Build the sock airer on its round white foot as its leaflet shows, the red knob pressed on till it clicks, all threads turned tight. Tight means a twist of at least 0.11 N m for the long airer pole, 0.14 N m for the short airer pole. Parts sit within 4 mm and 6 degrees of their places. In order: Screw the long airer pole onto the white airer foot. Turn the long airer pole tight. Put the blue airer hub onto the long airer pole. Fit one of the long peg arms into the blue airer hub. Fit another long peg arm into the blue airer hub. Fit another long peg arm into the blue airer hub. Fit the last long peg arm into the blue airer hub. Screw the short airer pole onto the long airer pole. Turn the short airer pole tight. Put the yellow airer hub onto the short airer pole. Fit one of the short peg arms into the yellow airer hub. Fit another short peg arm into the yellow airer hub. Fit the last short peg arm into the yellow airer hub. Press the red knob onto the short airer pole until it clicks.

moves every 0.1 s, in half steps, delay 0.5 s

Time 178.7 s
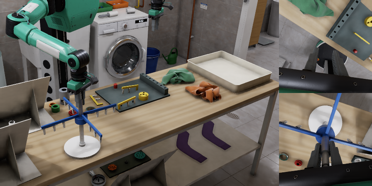C528 R447688581499600500429500430019e372615634 L538659768500600500448500414031e542613860

R500498502500602498500
R500498502500602498500
R500498502500602498500
R500498502500602498500
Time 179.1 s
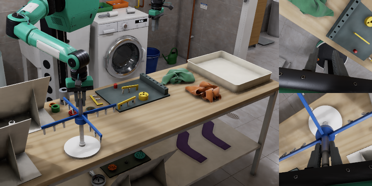C528 R447688582499600501400499501019e372616634 L538659768500600500449500414031e542613860

R500498502500600498500
R500498502500602498500e506494498
R500498502500596498500
R500498502500558498500
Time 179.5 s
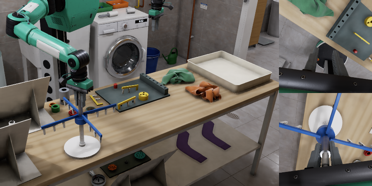C528 R447688581499600501424499565019e372615634 L538659768500600500449500414031e542613860

R500496502500518498500
hold
hold
R500496504498500498512
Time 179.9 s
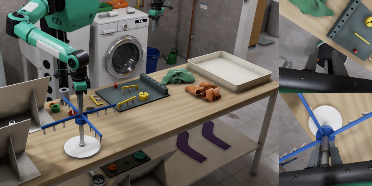C528 R447688581500600501490499600019e372615634 L538659768500600500449500414031e542613860

hold
hold
hold
R498498504500476500500
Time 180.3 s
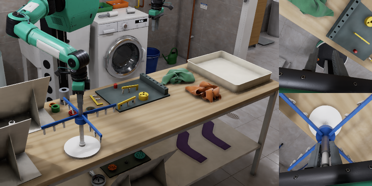C528 R447688581500600501498499600019e372615634 L538659768500600500449500414031e542613860

R498498504500436500500
R500498502500408500500
R500496502498398500500
R498496504498398500500
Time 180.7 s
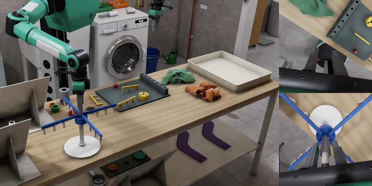C528 R447688581500600500495500600031e372614634 L538659768500600500449500414031e542613860

R498498504498398500500
R498498502498398500500e510498498
R500496502500398500500
R500496504500398500500
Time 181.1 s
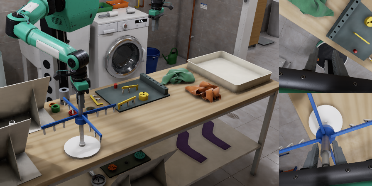C528 R447688581501600500432500573031e372615634 L538659768500600500448500414031e542613860

R498498504498398500500
R498496502498400500500
R498496502498400500500
R500498504498398500500e510496498
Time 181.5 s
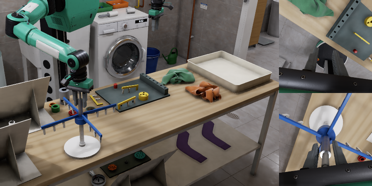C528 R447688581501600500401500514031e372615634 L538659768500600500449500414031e542613860

R500498504500398500500
R500496504500398500500
R498498502498398500500
R498496502498398500500
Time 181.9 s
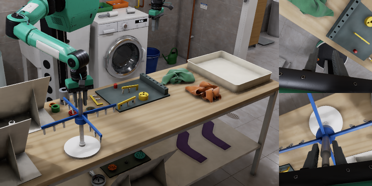C528 R447688581500600500427500432031e371616634 L538659768500600500449500414031e542613860

R498496504500398500500
R498496504500398500500
R500498502500398500500e510498500
R500498502498400500500
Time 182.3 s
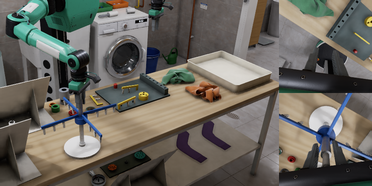C528 R447688581500600500487500401031e371616634 L538659768500600500449500414031e542613860

R500496504498398500500
R498496504500398500500
R498496504500400500500
R498498502498400500500
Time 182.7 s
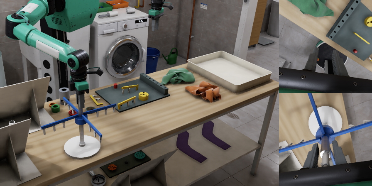C528 R447688581500600500569500427031e371616634 L538659768500600500448500414031e542613860

R500498502498398500500e508496500
R500496504500420500500
R500494504500462500500
hold
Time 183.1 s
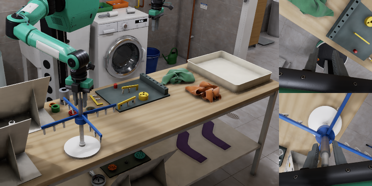C528 R447688581501600500600499497031e371617634 L538659768500600500449500414031e542613860

R498498502
R498498502500502500469
hold
hold
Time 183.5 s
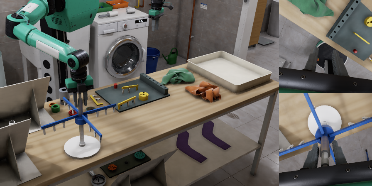C528 R447688582501600500591499542031e371616634 L538659768500600500448500414031e542613860

hold
R500496504500524500500
R500496504500566500500
R500498504500592500500
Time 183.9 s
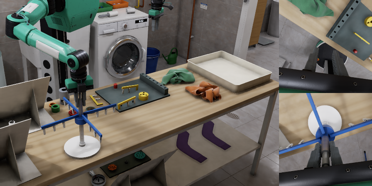C528 R447688581500600500591499542019e371616634 L538659768500600500448500414031e542613860

R500498504500600500500
R500498504502602500500
R500496504502602498500e510496498
R500496504500602498500
